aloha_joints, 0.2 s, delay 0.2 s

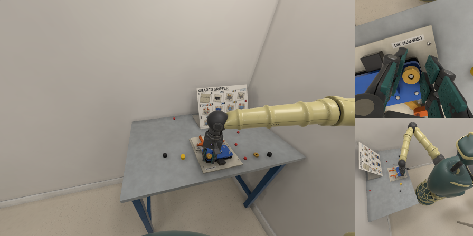R joints 120 48 61 132 101 73 -85, 538 -147 61, 1 0 -100, 31 95 0, 32. Torso joints 560. Base. Camera 138 3 576, 82 3 -57, 4 -100 0
[2.086, 0.846, 1.073, 2.306, 1.755, 1.279, -1.480, 0.28, 0.560, 0.000, 0.000, 0.000]

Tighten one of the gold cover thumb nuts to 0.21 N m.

[2.069, 0.873, 1.092, 2.308, 1.746, 1.303, -2.169, 0.28, 0.560, 0.000, 0.000, 0.000]
